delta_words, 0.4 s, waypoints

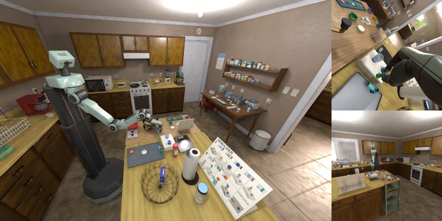R -64 732 854, 13 96 -27, 92 -1 39, 0, tips 19 44 148, 22 71 150, 8 54 76, -14 51 67. Base. Camera 1822, 1 49 87, 100 -1 0

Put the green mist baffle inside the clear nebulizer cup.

R right 75 up 10 away 55 ccw 5 tipright 1 open 1t501511497i502490497m500500500r500500500 B500500500
